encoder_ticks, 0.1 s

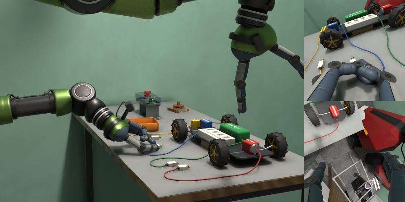R joints -12 68 33 8 -113 14, 810 -53 218, 45 8 -89, 89 -4 45, 126, tips 0 -75 146, 12 74 147, -12 74 147. L joints 14 -10 105 48 -61 32, 585 261 17, 88 14 -45, 0 -95 -31, 1, tips 0 17 145, 12 22 98, -12 -24 147. Torso joints 605. Camera 494 -894 359, 7 98 -19, 100 -8 0
1912,2820,2427,2143,766,2203,126,0,-75,146,12,74,147,-12,74,147,2205,1933,3239,2595,1358,2410,1,0,17,145,12,22,98,-12,-24,147,605

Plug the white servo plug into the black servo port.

1912,2821,2425,2143,767,2203,126,0,-75,146,12,74,147,-12,74,147,2205,1934,3237,2593,1357,2412,0,0,18,145,12,21,98,-12,-11,147,605
